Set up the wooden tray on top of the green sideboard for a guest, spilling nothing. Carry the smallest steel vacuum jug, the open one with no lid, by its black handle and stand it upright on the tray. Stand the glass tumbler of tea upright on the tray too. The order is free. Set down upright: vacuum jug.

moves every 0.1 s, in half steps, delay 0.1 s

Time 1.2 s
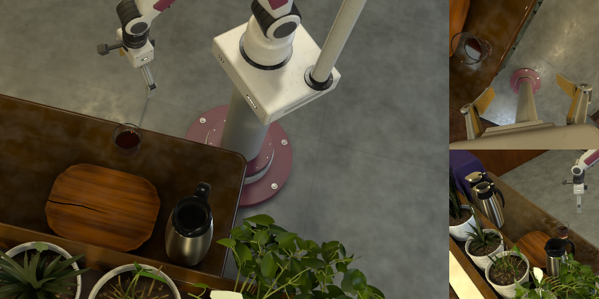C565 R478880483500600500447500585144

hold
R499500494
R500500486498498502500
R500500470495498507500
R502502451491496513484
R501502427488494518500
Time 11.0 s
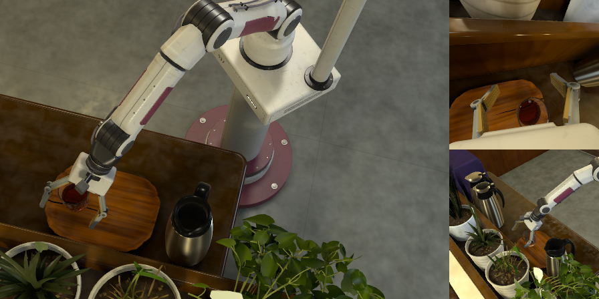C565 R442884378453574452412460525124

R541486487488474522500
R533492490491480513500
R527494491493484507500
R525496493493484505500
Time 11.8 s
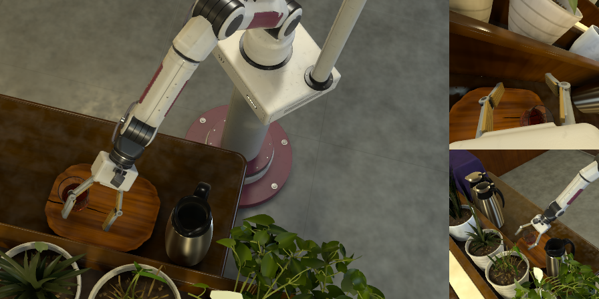C565 R454880375456559433416447508103

R549486490483458506500
R545486493484456504460
R545486493484456502469
R541486493486456500491
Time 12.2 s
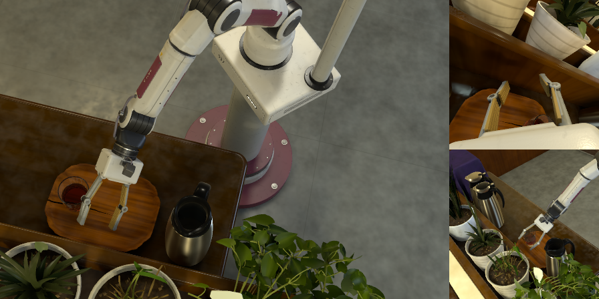C565 R462878373473551418418444492059

R541488491486454498500
R541488491488454497500
R541488489488454497500
R539486487488454497500
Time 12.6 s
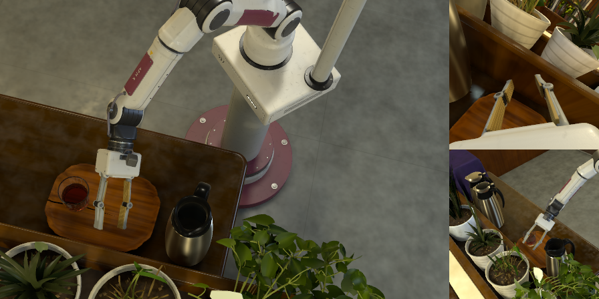C565 R470875372497544410422443475056

R537486488487454495500
R539488491487454495500
R541488493489456495500
R540488501489456495500
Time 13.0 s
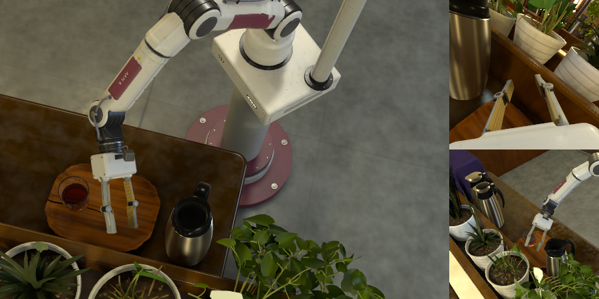C565 R477873370524537410430442458056

R539488509490454497500
R539488522490454497500
R542488531490454497500
R541486541491454495500
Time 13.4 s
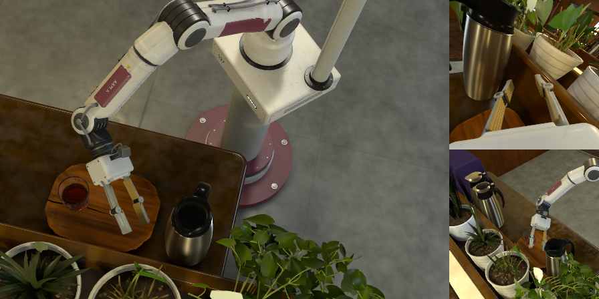C565 R485871372549531419443441443056

R542486551491454495500
R543486559492454497500
R544488565492454497500
R546488569492454497500
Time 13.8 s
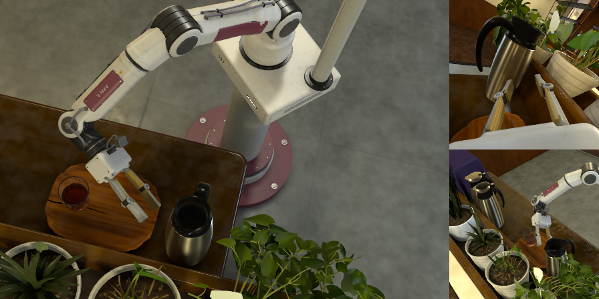C565 R492868382571526434460438432056

R549488571492454497500
R550488567494456497500
R545488557494460497500
R539492544496466496500
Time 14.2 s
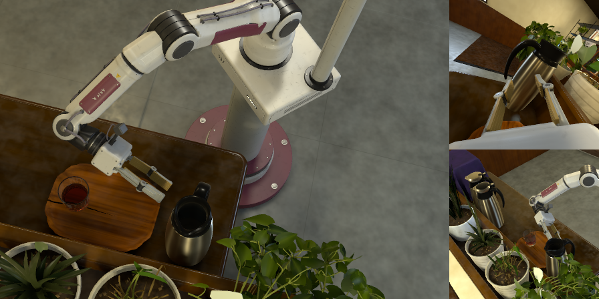C565 R500866395586522455478436426056

R528494531498476498500
R518498518498486500500
hold
hold
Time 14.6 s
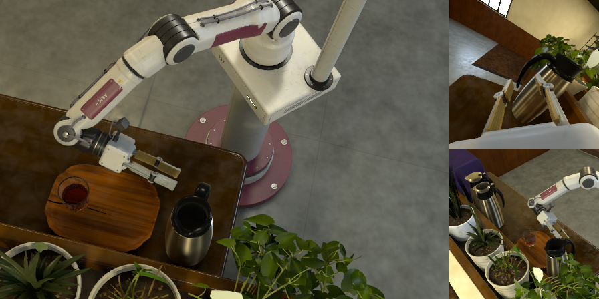C565 R505865400592521467488435425056

hold
R508502497
R519504492
R539508485
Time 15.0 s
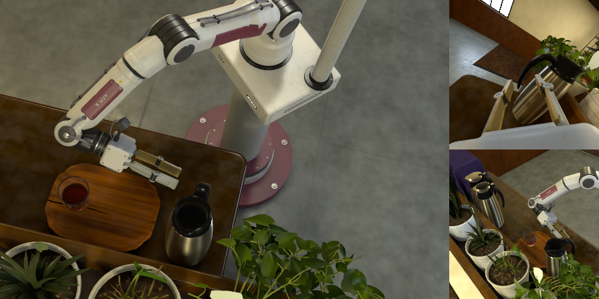C565 R506865400592521467488434425056

R554512479500498500500
R569516474
R573516471
R571514473
